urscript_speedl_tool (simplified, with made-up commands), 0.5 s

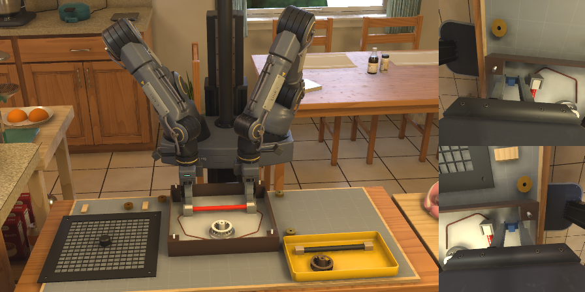R -107 799 1294, 0 100 0, -6 0 100, 28. L 75 798 1304, 0 100 0, 6 0 -100, 28. Base. Camera 1592, -1 44 90, 100 2 0

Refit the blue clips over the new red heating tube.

right: speedl(in_tool([-0.002, 0.000, 0.000, 0.00, 0.00, 0.00]), a=5)
right: rq_move(250)
left: speedl(in_tool([0.000, -0.001, 0.002, 0.00, 0.00, 0.00]), a=5)
left: rq_move(255)
set_base([0.000, 0.000, 0.000])
